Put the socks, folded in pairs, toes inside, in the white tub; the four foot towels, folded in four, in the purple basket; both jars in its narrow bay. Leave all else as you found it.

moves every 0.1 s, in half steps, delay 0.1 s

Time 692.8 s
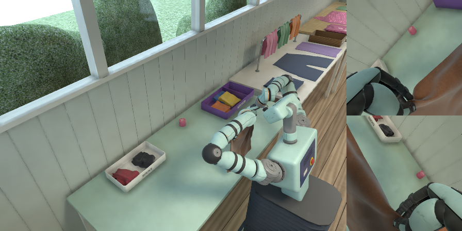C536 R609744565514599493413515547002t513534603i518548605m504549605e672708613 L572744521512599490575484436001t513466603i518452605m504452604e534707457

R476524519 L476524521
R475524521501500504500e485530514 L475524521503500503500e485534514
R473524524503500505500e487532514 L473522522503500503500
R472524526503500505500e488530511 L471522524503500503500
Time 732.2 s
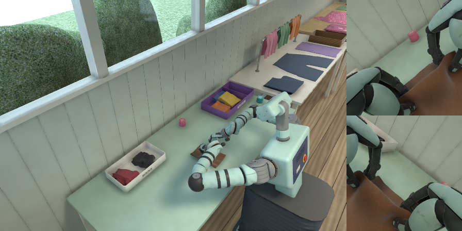C536 R554797568480597485418491556005t515533603i517552605m504551604e631766617 L539797550511597523569509428006t514467603i518449605m504448604e517753456

R509430512 L509430512
R512436513 L510436514
R513444517 L513444517
R514452523 L516452523
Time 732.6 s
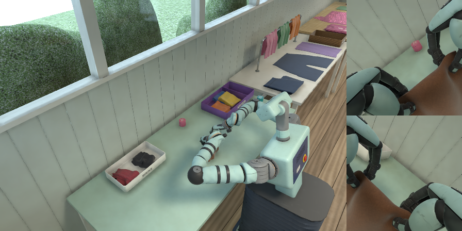C536 R555782571480597485418491556005t515533603i517552605m504551604e632755620 L540782553511597523569509428006t514467603i517449605m504448604e517744459

R518458528 L518460528
R522462536 L522464536
R525468539 L525466541
R525474539 L525472539
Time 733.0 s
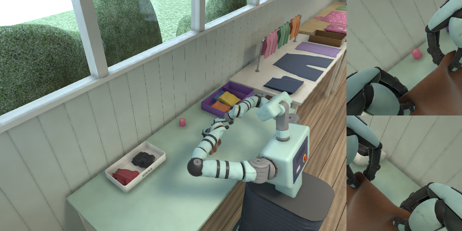C536 R559772577480597485418491556005t515533603i517552605m504551604e638749623 L544772559511597523569509428006t514467603i517449605m504448604e517738468

R517484525 L516486523
L508496506
hold
hold
